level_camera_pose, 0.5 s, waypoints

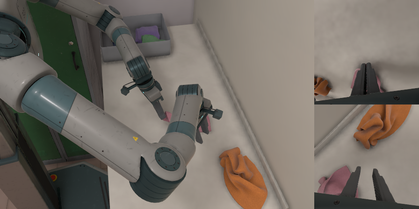R 156 903 680, 25 96 14, -57 26 -78, 34. L 6 951 824, 33 94 -8, -43 22 88, 3. Base. Camera 1029, -1 73 68, 100 1 0
R539726420525596514443526422034 L502738456533594492457522588003 B500500500

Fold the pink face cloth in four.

R544732434518598507474512404034 L502738456533594492457522588000
